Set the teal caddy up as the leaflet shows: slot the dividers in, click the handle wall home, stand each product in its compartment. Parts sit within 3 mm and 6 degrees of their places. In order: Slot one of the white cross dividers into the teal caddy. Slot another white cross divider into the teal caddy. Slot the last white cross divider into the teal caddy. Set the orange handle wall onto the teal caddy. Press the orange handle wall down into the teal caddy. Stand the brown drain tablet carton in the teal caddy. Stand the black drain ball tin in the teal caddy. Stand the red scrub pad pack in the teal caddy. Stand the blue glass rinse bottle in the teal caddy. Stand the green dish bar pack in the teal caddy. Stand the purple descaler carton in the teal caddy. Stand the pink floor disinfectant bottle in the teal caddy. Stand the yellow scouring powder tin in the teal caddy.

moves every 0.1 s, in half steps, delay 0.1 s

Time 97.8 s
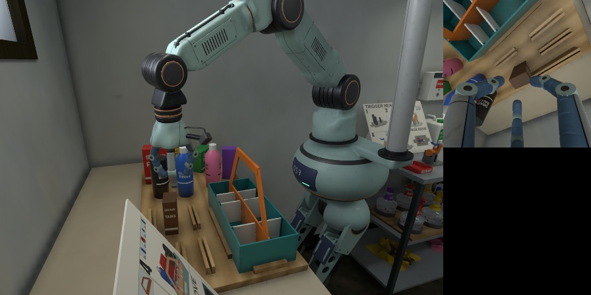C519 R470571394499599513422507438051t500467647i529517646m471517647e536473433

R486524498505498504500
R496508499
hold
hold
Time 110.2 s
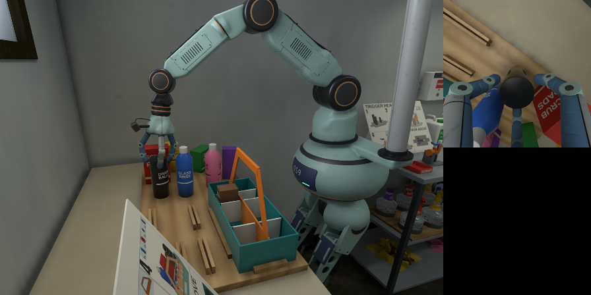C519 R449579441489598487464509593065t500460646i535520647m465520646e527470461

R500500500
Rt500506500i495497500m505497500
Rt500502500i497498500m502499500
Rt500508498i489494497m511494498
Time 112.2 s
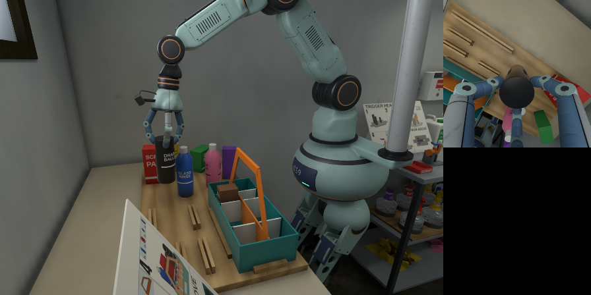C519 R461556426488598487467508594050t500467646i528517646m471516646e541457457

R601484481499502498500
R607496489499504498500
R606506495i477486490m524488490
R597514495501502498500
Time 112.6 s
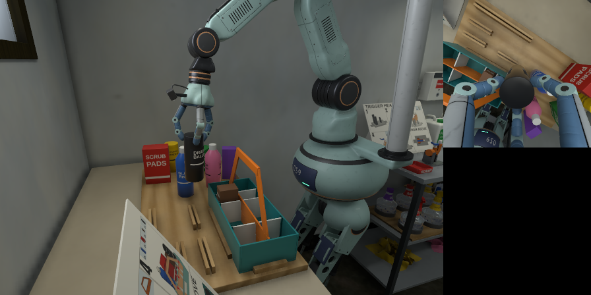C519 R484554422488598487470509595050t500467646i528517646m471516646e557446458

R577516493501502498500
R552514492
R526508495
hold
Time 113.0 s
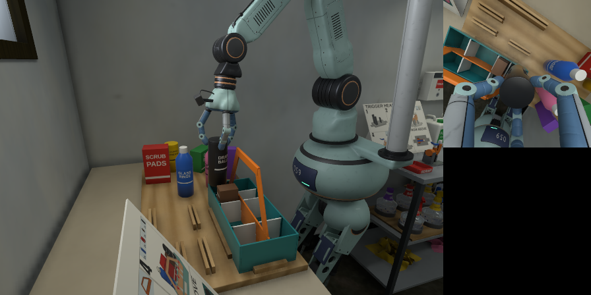C519 R499557421488598487471509595050t500467646i528516646m472516646e567442459

hold
hold
hold
hold
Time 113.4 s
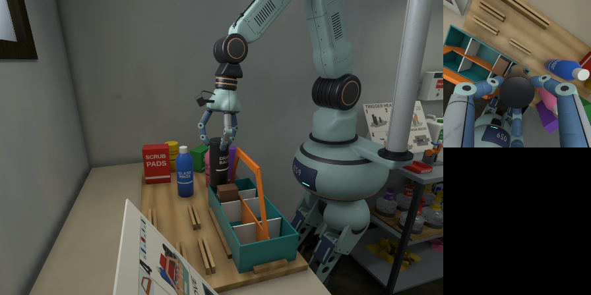C519 R499557421488598487470509595050t500467646i528516646m472516646e567442459

hold
R506506502501502498500
R512516503503502497500
R510530503502502499500
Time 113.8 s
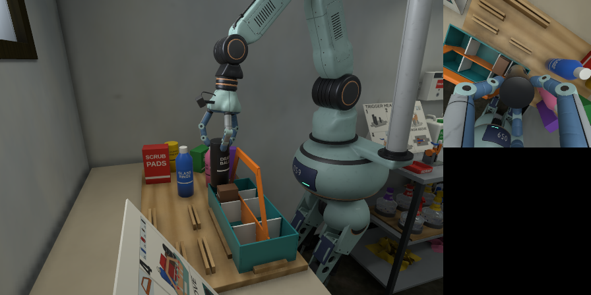C519 R500558421489599488471509595050t500467646i528516646m472516646e567442459

R504542501
R502554501
R500560500
R500554500
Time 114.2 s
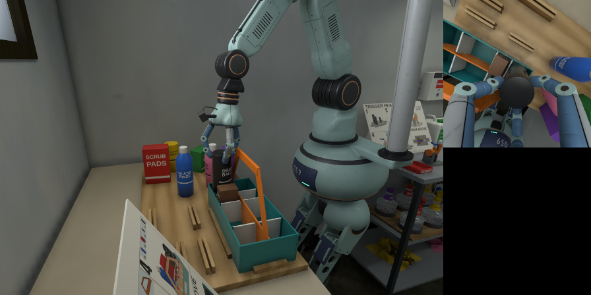C519 R501569421489599489472508596050t500467646i528516646m472516646e562444457

R500540500
R502528501
R500516500
hold
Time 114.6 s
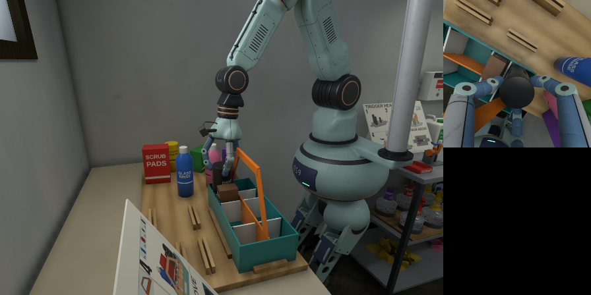C519 R501577421489599489472508596050t500467646i528516646m472516646e556448454

R500500500
hold
hold
R500500500t500514495i482490493m518490493
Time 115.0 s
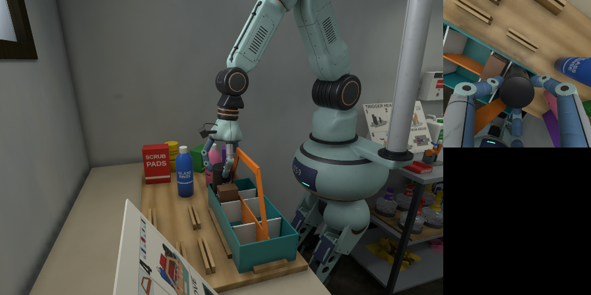C519 R501578421489599489472508596050t500467646i528516646m472516646e555448453

Rt500505499i494496498m506497498
Rt500499500i501500500m499501500
Rt500497500i503501500m497502500
Rt500495500i504502500m496502500
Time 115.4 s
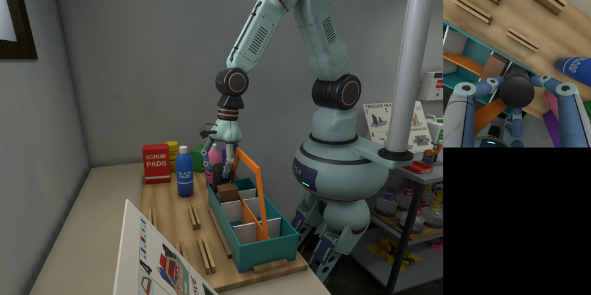C519 R501578421489599489472508596053t500465646i530517646m470517646e555448453

Rt500493500i506503500m494503500
Rt500496500i505503500
Ri503502500m497502500
Ri501501500
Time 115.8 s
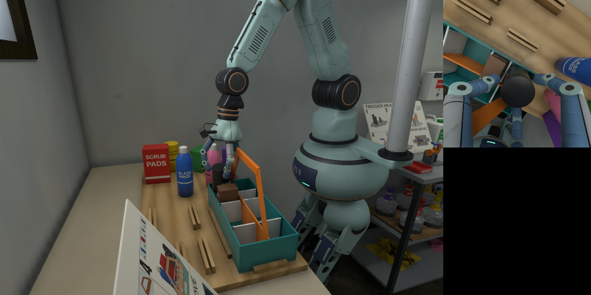C519 R501578421489599489472508596066t500459646i536520646m465520646e555448453

hold
hold
hold
R500498500
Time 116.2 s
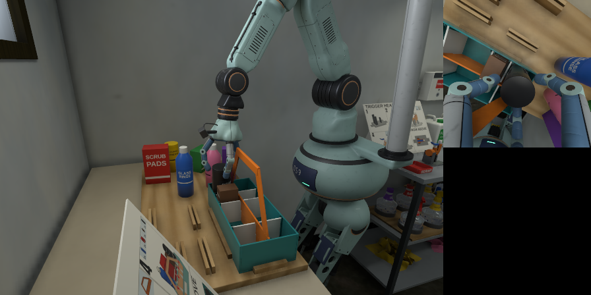C519 R501578421489599489472508596066t500459646i536521646m464521646e555448453

R500484500
R500468500
R500464500
R500468500
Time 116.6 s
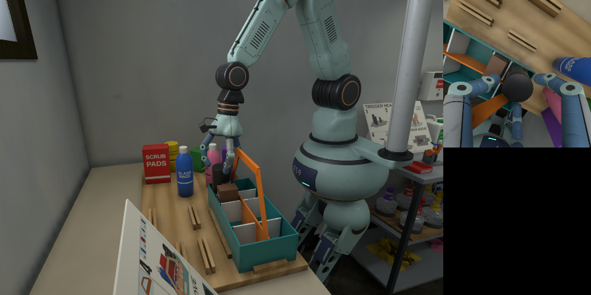C519 R501573421489599489472508596066t500459646i536521646m464521646e558447454

R500482500
hold
hold
R500500500
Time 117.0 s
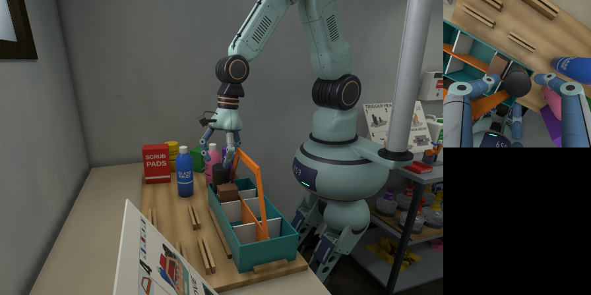C519 R501570421489599489472508596066t500459646i536521646m464521646e560445456

hold
hold
hold
R485484508504504495500t500487500i510506500m489506500
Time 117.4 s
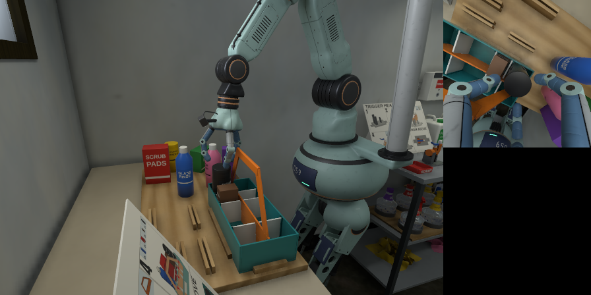C519 R501570421489599489472508596066t500459646i536521646m464521646e560445456

R465470519507508491500t500475500i521512500m479512500
R443464531506508493500m480511500
R430464542504506495500
R424470549503502497500t500496500
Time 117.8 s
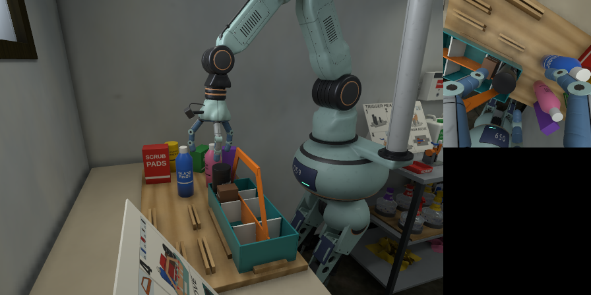C519 R492563426493600493477506597110t500436647i554531647m446531647e558446457

R418476553502502499500
R416484555502502499500
R417492555502502499500
R417500555502502499500
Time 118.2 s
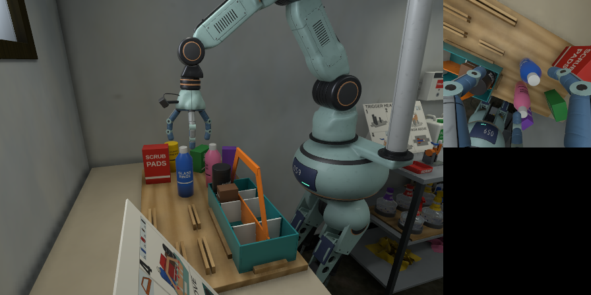C519 R474559438496600494479505598116t500434647i557533646m443533646e549450460

R417506557502502499500
R419514556504502499500
R419520556504502499500
R422526553502502499500
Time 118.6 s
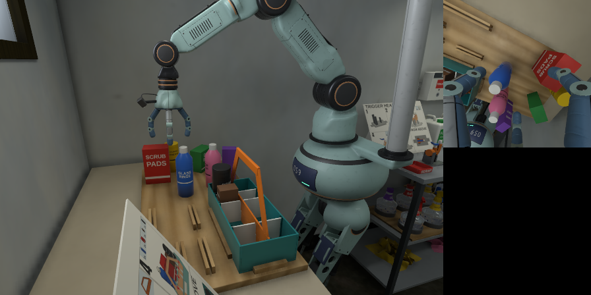C519 R456560450497600496480503598116t500434647i557533646m443533646e537460463

R430530548504502499500
R448526535505502497500
R467518522505502497500
R484510512
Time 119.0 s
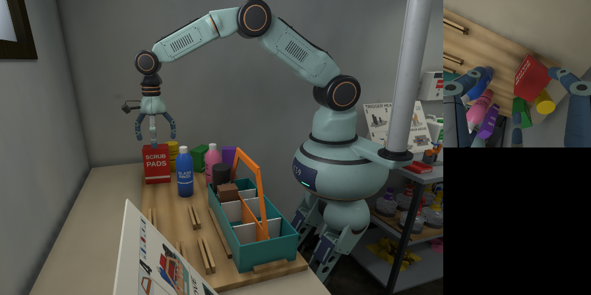C519 R442566460500600499482501598116t500434647i557533646m443533646e524473466

hold
hold
hold
hold
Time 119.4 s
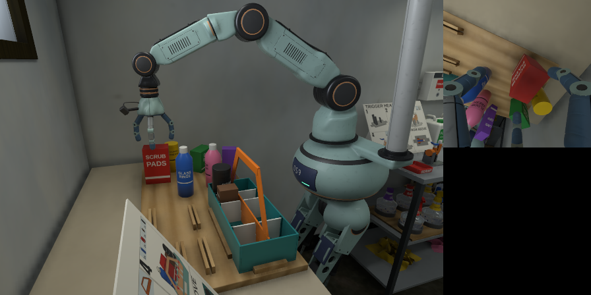C519 R441567461500600500482500598116t500434647i557533646m443533646e522476467

R501516498
R501532498
R500540500
R500538500
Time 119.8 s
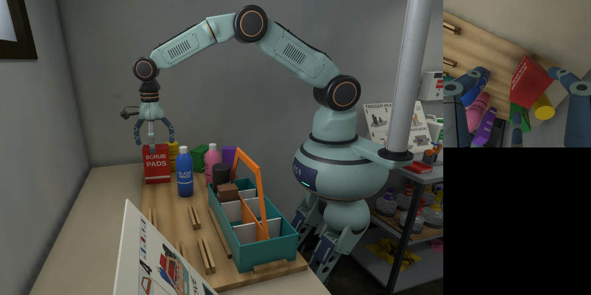C519 R441571460500600500482500598116t500434647i557533646m443533646e522477467

R502534501
R502526501
R500512500
hold
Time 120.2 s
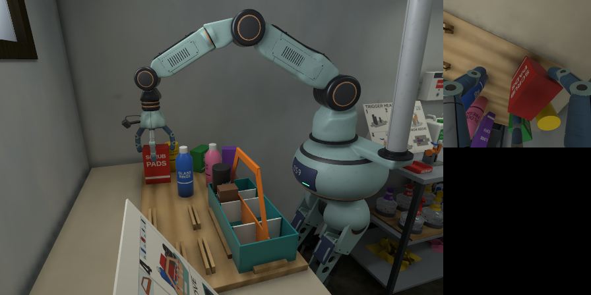C519 R441578460500600500482500598116t500434647i557533646m443533646e520480466

hold
Ri494497501m506497501
hold
Ri494496501m506497501
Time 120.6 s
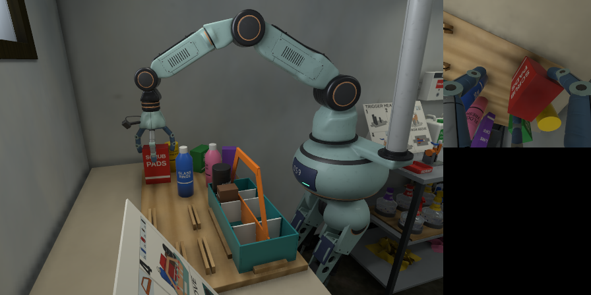C519 R441578460500600500482500598112t500434647i554531647m445531647e520480466

Ri494496501m506496501
Ri494497500m506497500
hold
hold
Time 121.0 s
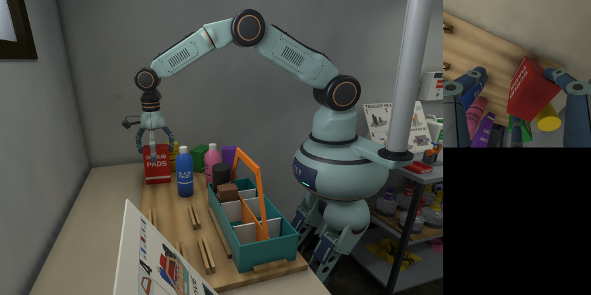C519 R441578460500600500482500598107t500434647i552528647m448528647e520480466

hold
hold
R499484498500492500500
R499470496500484500500
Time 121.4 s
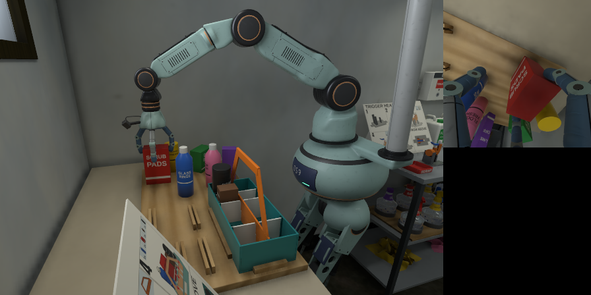C519 R441578460500600500481500598106t500434647i551528647m449528647e520480466

R501462488500476500500
R503462476500468500500
R507462462500466500500
R509462453500466500500
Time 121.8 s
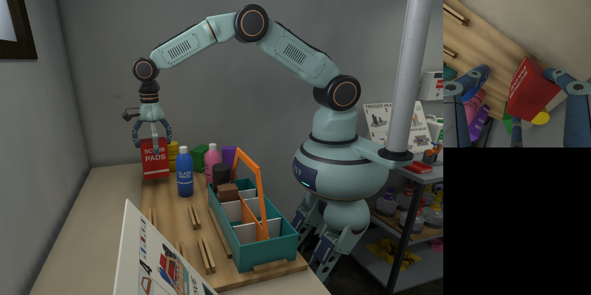C519 R442570456500600500462500592106t500434647i551528647m449528647e522477465

R515460442500464500500
R519460433500464500500
R525460426500464500500
R530464423501464498500
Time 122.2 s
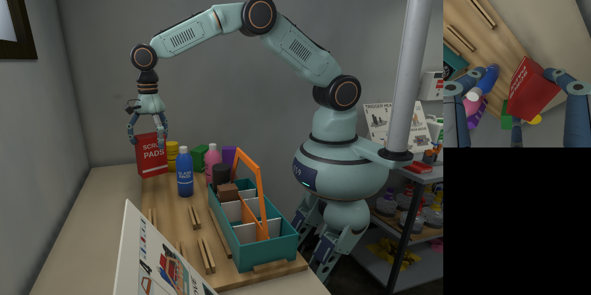C519 R445561443499600500438500578106t500434647i551528647m449528647e526472460

R536464419501464498500
R542468419500466500500
R549470418498466499500
R552472419498464499500
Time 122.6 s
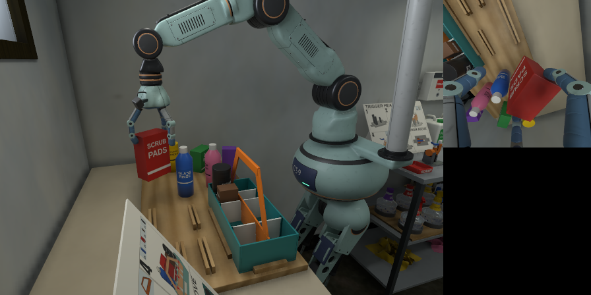C519 R454553425499600500419499559106t500434647i551528647m449528647e532467452

R556474420500464500500
R561476420500464500500
R566480423501464498500
R570486429501466498500
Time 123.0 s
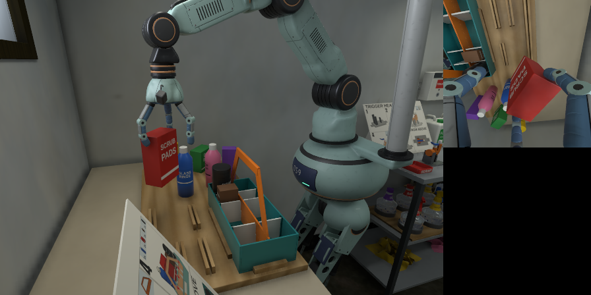C519 R467548407499600500406499534106t500434647i551528647m449528647e540461446

R576488432498466499500
R578492437498464499500
R583498445501464498500
R589504451501464498500
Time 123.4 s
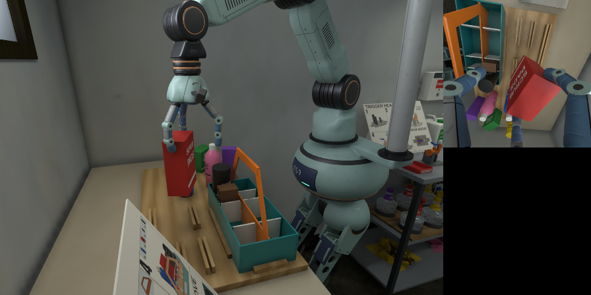C519 R484546393499600500400499507106t500434647i551528647m449528647e549456442

R592510462498466499500
R595518475499468498500
R590528497501472498500
R580536513500476500500
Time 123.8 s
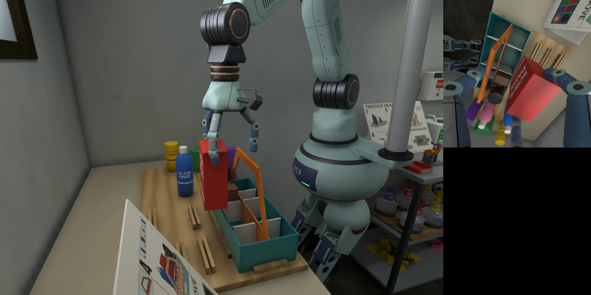C519 R505549386500600500402500481106t500434647i551528647m449528647e559450441

R556532522500486500500
R533526524501494498500
R513516514
R503506505
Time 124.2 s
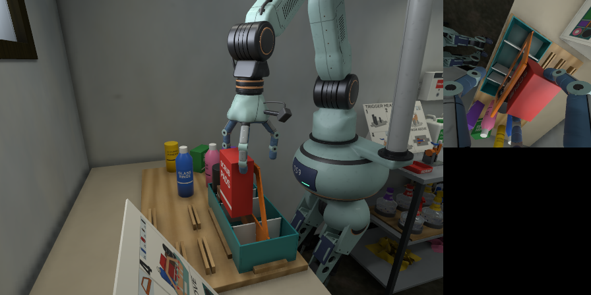C519 R516556390500600501404500472106t500434647i551528647m449528647e565447444

hold
hold
hold
hold
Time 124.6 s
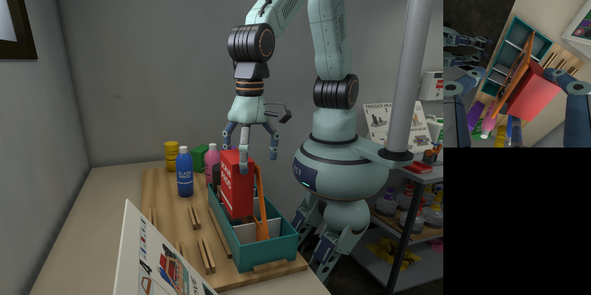C519 R516556391500600501404500472106t500434647i551528647m449528647e565446444

hold
R502502501
R504504501498500499500
R504506501
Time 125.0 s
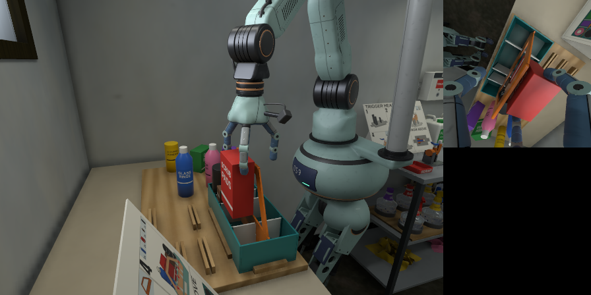C519 R516557391500600500404500472106t500434647i551528647m449528647e565447444

R503506503
R504506501
R504508501499502502500
R502522501
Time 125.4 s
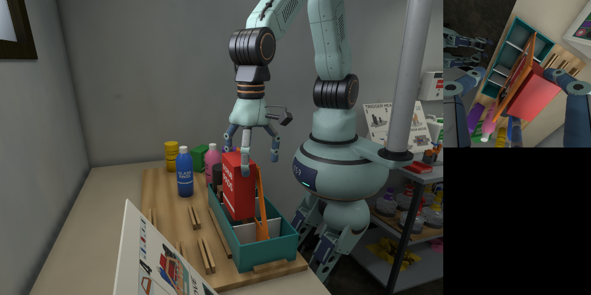C519 R517558391500600500404500472106t500434647i551528647m449528647e565446444

R502540501
R500554500
R498560499
R498556499
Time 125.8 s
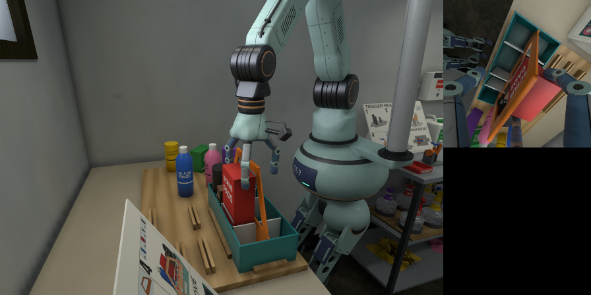C519 R517568391500600500404500473106t500434647i551528647m449528647e562449441

R498542499
R500526500
R500514500
R500506500
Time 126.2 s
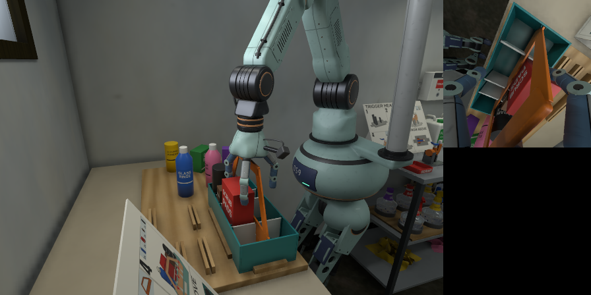C519 R517576391500600500404500473106t500434647i551528647m449528647e558453437

hold
hold
hold
hold
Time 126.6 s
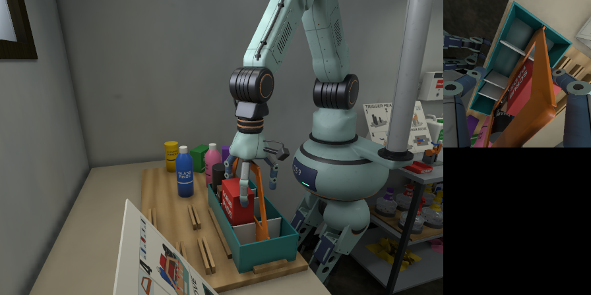C519 R517577391500600500404500473106t500434647i551528647m449528647e558453437

hold
hold
hold
hold
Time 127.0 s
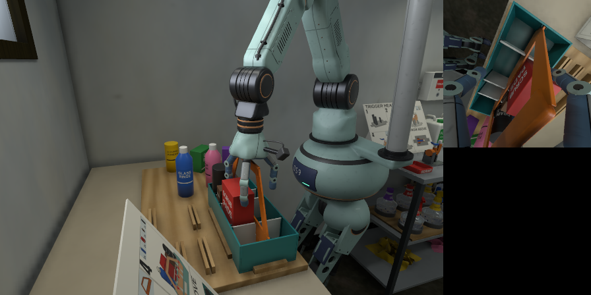C519 R517577391500600500404500473106t500434647i551528647m449528647e558453437

Ri498500500m502500500
Ri500500501m500500501
Rt500498500i502501500m498501500
Rt500495500i503502500m497502500
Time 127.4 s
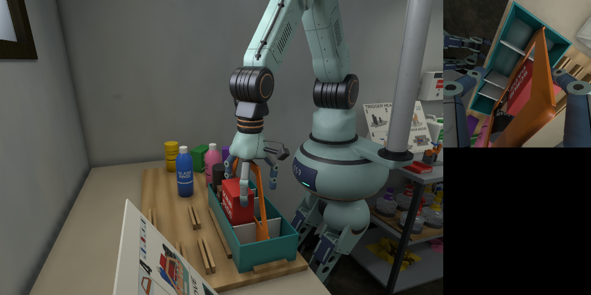C519 R517577391500600500404500473108t500434647i552528647m448529647e558453437

Rt500497500i503502500m497502500
Rt500499500i504503500m496502500
Rt500502500m497502500
Rt500502500i502502499m498502499
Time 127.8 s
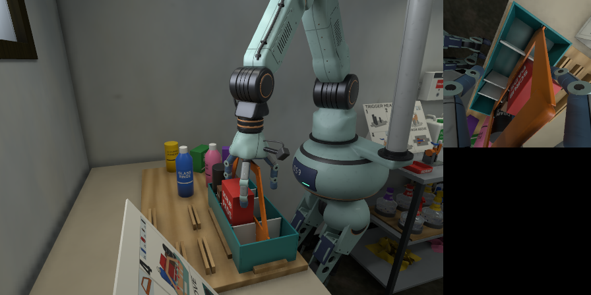C519 R517577391500600500404500473116t500431647i556531647m444531647e558453437

Rt500502500i501502499m499502499
hold
Rt500501500
hold
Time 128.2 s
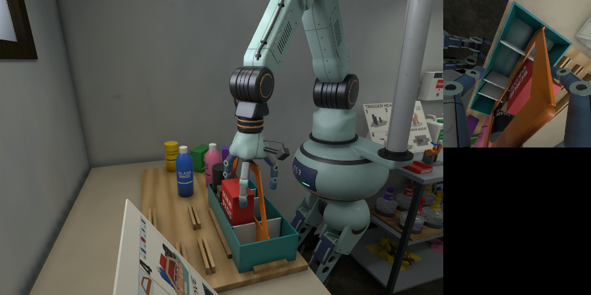C519 R517577391500600500404500473117t500433647i557533647m443533647e558453437

R500494500
R500480500
R500472500
R500472500
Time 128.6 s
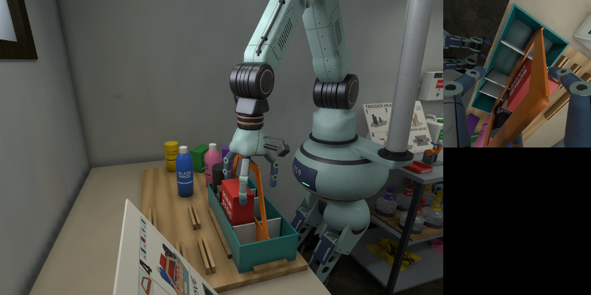C519 R517574391499600499404499473117t500433647i558533646m443533647e559452437

R500480500
hold
hold
hold
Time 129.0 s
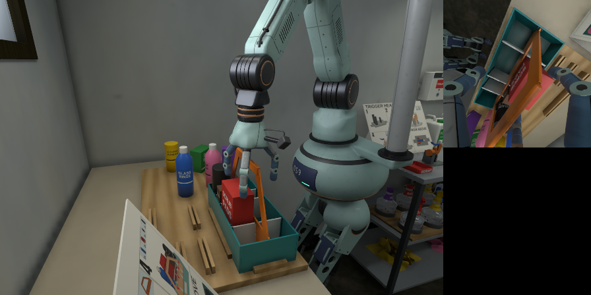C519 R517571391500600500404499473117t500433647i558533646m443533647e560450439

hold
hold
hold
hold
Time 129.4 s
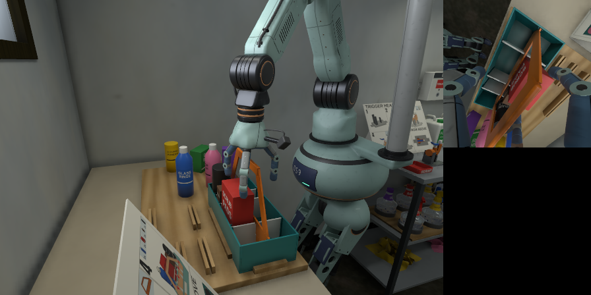C519 R517571391500600500404500473117t500433647i558533646m443533647e560450439

R500476500t500512500i489494500m511494500
R500452500
R499438502t500510500i489494500m511494500
R498428501t500505500i489494500m510494500
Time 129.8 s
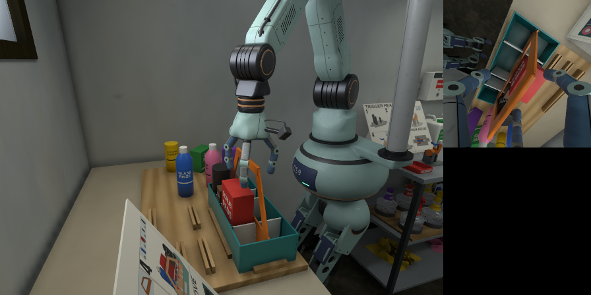C519 R517564391500600500404499473096t500443647i549528646m451528647e562449441

R495416503501498498500t500503500i489494500m511494500
R493406504t500505500i490494500m510494500
R490402505t500507500i490494500m510494500
R489398509t500509500i490494500m510494500
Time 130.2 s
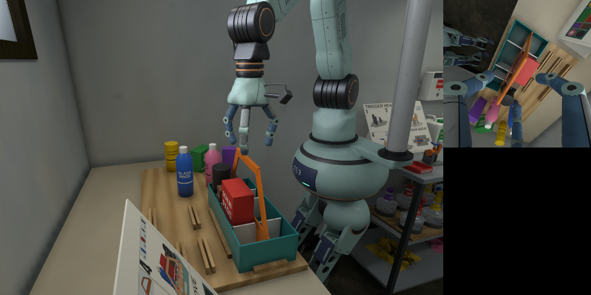C519 R516545392500600499404500472075t500449647i537521647m463521647e568444448

R486398513t500512500i490494500m511494500
R481400515500498500500t500512500i490494500m511494500
R476402520t500512500i496497500m505498500
R471408527t500513500i496497500m504498500
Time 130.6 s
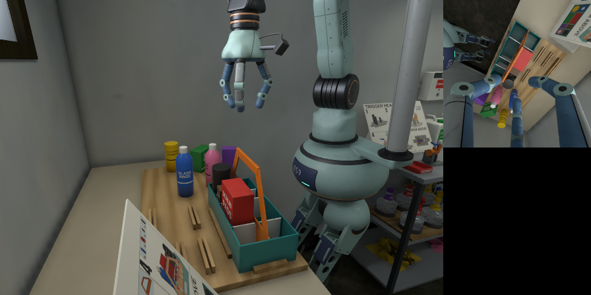C519 R512522395500600499404500471047t500463647i525515647m475514647e573441454

R462416537t500502499i497498499m503498499
R454432543502498501500t500504498i491495497m509495497
R448460552t500502500i499500500m501499500
R446490557500498500500t500507499i496498499m504498499
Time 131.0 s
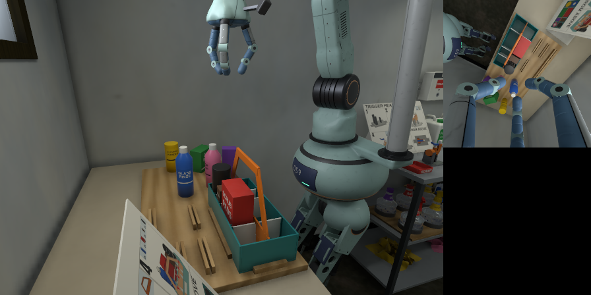C519 R504505404500600499405500470034t500470646i520511645m481511645e573440456

R445520561t500508499i494497498m505497498
R442542564502498501500t500499500i500500501m499500500
R445558561t500499502i504503502m495502502
R450568558t500498501m494503502
